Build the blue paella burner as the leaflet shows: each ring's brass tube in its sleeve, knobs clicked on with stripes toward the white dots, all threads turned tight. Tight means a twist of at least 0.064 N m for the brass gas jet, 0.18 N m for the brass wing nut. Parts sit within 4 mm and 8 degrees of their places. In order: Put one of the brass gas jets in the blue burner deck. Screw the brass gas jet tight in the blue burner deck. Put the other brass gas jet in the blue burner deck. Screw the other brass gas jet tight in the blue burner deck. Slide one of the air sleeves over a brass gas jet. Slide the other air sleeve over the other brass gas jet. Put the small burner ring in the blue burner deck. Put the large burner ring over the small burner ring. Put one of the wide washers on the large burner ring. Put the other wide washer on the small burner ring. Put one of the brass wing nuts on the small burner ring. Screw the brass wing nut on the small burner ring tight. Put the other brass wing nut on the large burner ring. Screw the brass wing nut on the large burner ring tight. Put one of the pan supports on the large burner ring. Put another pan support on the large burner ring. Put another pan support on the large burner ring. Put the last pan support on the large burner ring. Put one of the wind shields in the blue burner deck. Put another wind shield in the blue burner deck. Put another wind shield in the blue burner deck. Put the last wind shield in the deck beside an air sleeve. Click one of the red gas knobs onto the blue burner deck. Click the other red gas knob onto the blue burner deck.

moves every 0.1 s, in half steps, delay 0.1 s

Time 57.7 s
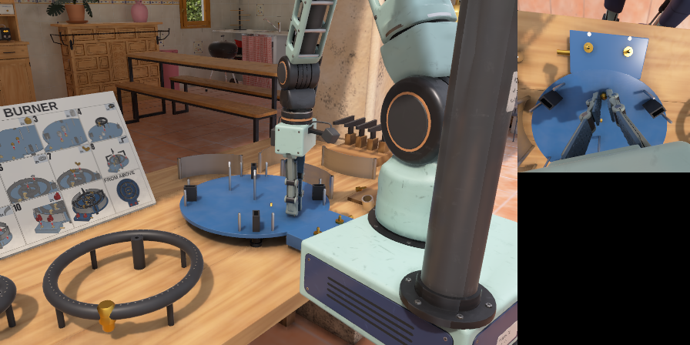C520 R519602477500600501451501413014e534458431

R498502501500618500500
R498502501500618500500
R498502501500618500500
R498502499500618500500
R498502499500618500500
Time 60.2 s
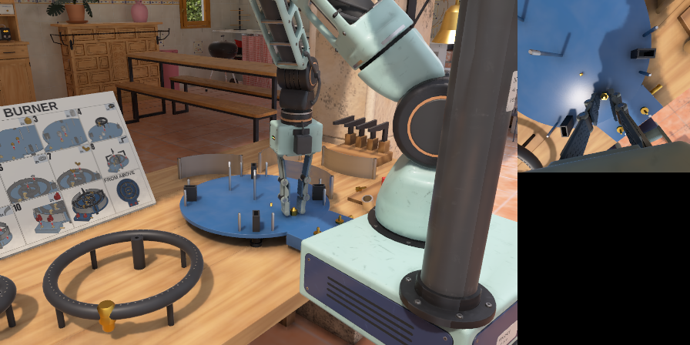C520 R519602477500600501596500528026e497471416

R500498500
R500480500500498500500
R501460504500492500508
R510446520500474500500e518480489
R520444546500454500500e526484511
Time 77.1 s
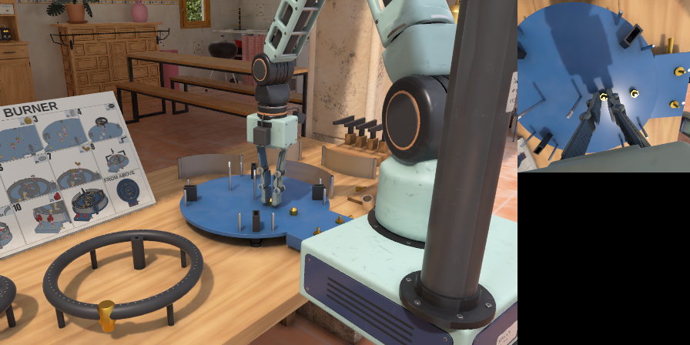C520 R507601488500600501570500429014e537463441

R498500501500612500500e461498482
R498500501500610500500
R498500501500608500500
R498500501500610500500
R498500501502612499500
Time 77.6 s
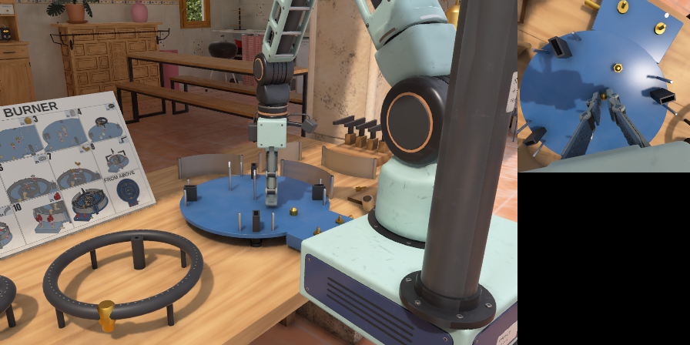C520 R507601488500600501473501404014e528463436

R498500501502612499500
R498500501500610500500
R498500501500610500500
R498500501500610500500
R498500501500610500500e460510483
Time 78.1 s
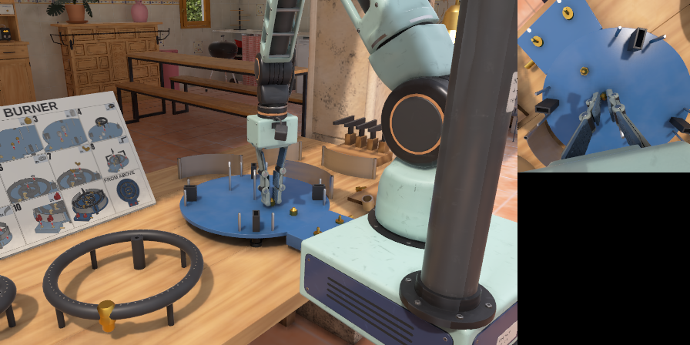C520 R507601488500600501403500475014e519464432

R498500501500612500500
R500500500500610500500
R500500500500608500500
R500500500500610500500
R500500500499610498500
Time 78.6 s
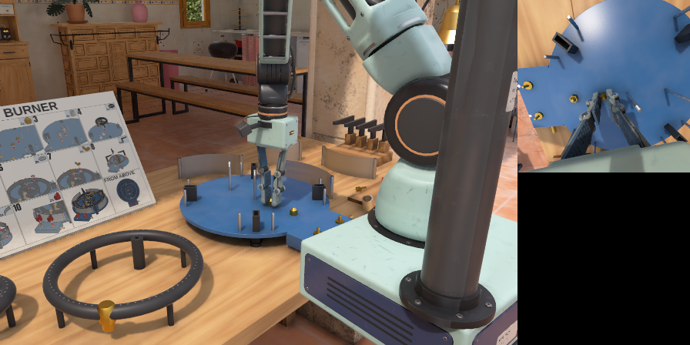C520 R507601488500600501430499571014e509467427

R500500500499612498500
R500500500500612500500
R500500500502610499500e456524479
R500500500499612498500
R500500500499610498500
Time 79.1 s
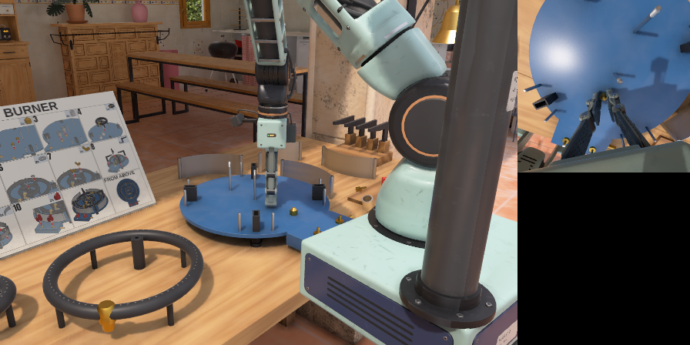C520 R507601488500600501527499596014e498473422

R500500500499610498500
R500500500502610499500
R500500500502610499500
R500500500499612498500e461536482
R500500500499612498500
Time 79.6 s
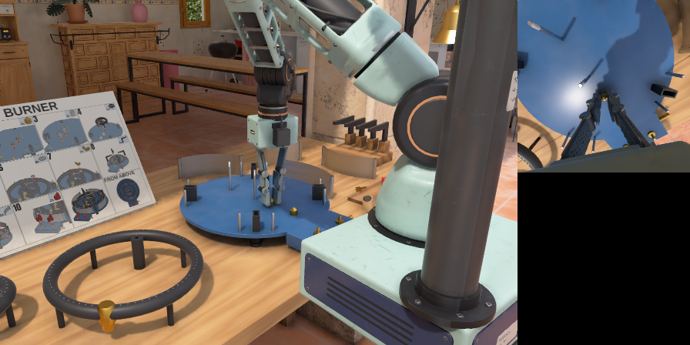C520 R507601488500600501594500535014e491478418

R500500500500586500500
R500500500500542500500
hold
hold
R499500498500500500511
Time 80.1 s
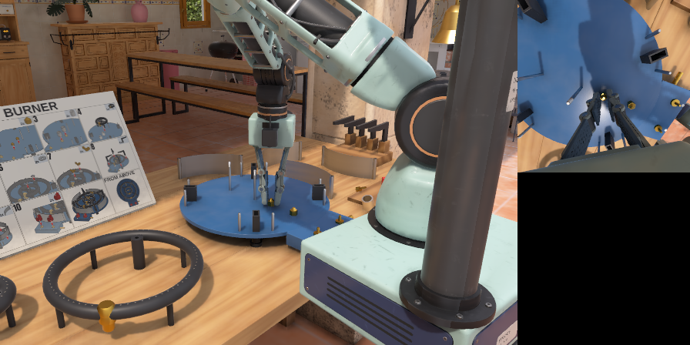C520 R507601488500600501599500486014e486484416

hold
hold
hold
R500500500500492500500
R500500500500452500500
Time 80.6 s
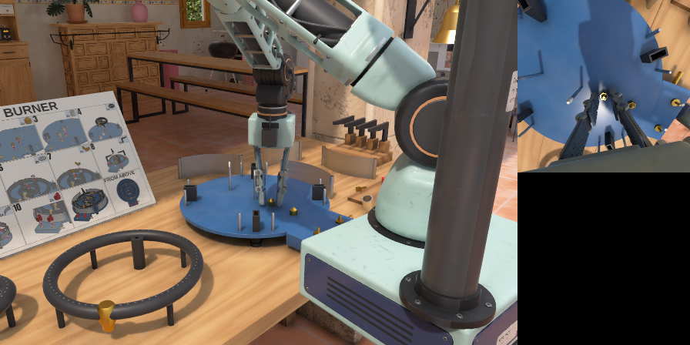C520 R507601488500600501599500487025e486484416

R501500502500412500500e522480510
R501500502500394500500
R500500500500390500500
R500500500500390500500
R500500500500388500500
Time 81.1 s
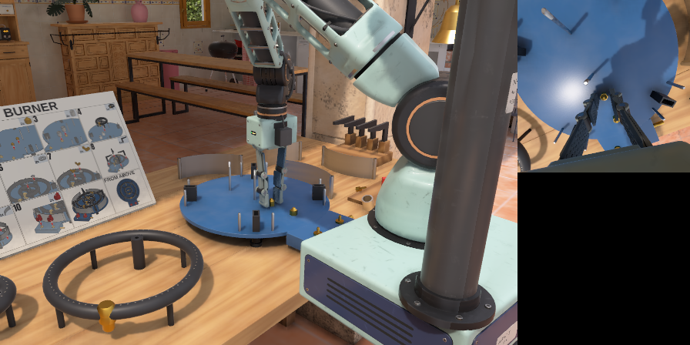C520 R507601488500600501575499566025e492478419

R500500500500388500500
R500500500500388500500
R500500500500388500500
R500498500500390500500e534480515
R500498500500390500500
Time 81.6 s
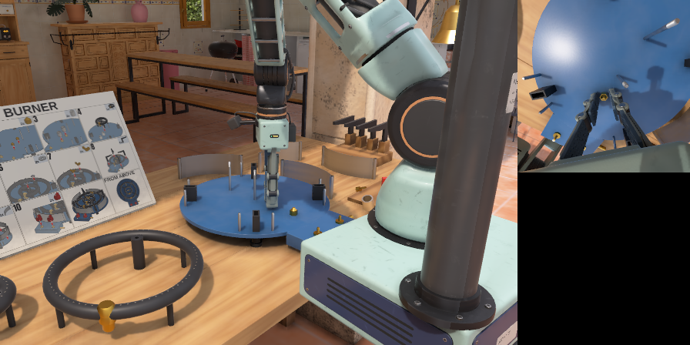C520 R507601488501600501470499595025e504470424

R500500500500388500500
R500500500498390501500
R500500500498390501500
R500500500500388500500
R500500500500390500500
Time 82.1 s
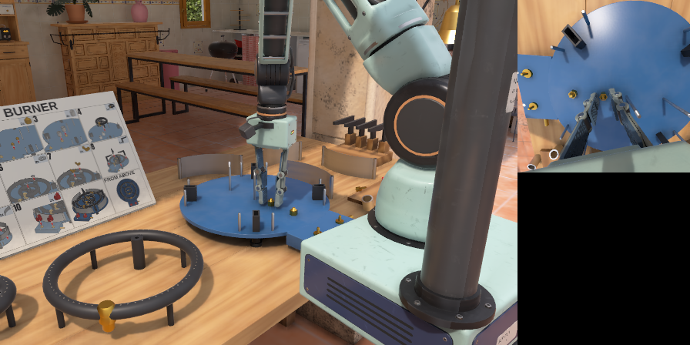C520 R507601488501600501402500521025e514466430

R500500500500390500500
R500500500500388500500
R500500500500390500500
R500498500498390501500e529494514
R502500499498392501500
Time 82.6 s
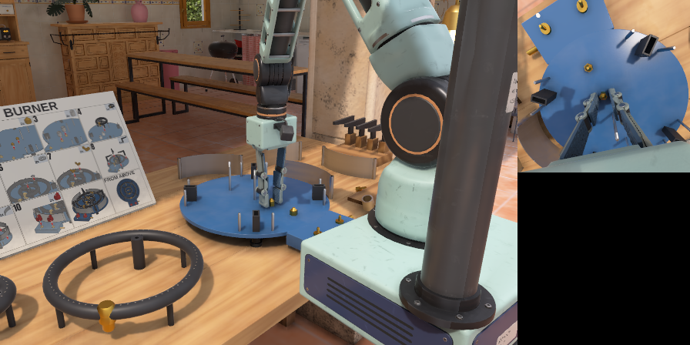C520 R507601488500600501425501433025e522464433

R500500500500390500500
R500500500500390500500
R500500500500390500500
R500500500500388500500
R500500500500390500500
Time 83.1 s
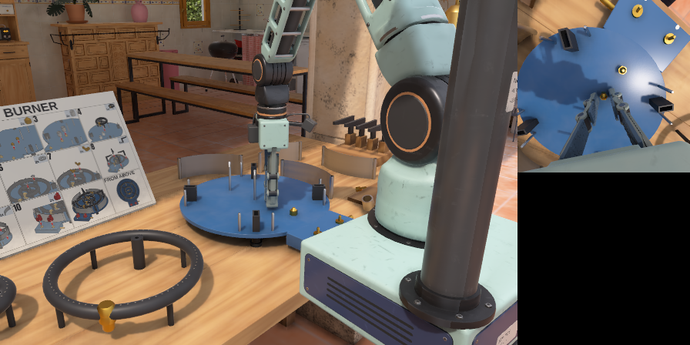C520 R507602488501600501530501405025e532463438

R500500500500390500500
R500500500500390500500
R500500500498388501500
R500500500498396501500
R500500500500438500500
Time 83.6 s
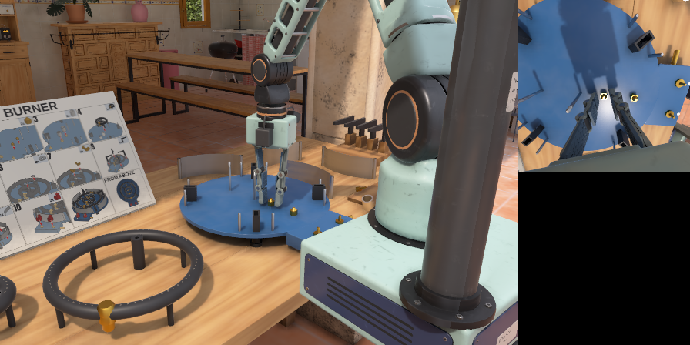C520 R507602488501600501597500476025e541464443

R499500498500478500500
hold
hold
R501500502501500502474
hold
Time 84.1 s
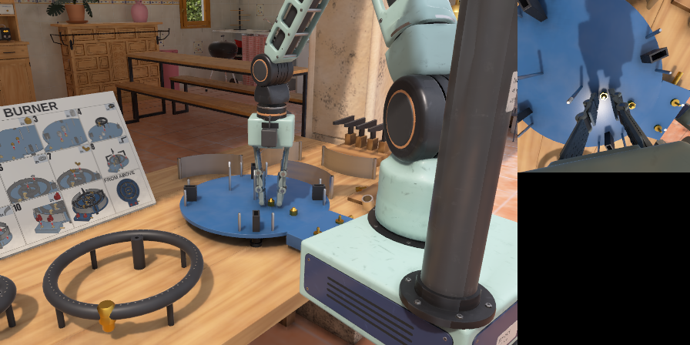C520 R507602488500600501599500486025e542464444

hold
hold
R500500500500508500500e488498495
R500500500500548500500e476496488
R499500498499590498500
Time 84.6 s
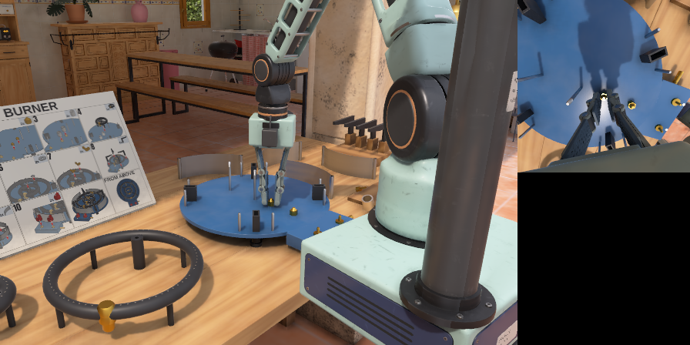C520 R507602488500600501598500480014e542464443

R499500498500608500500
R500500500500610500500
R498500501499610498500
R498500501499612498500
R498500501500612500500
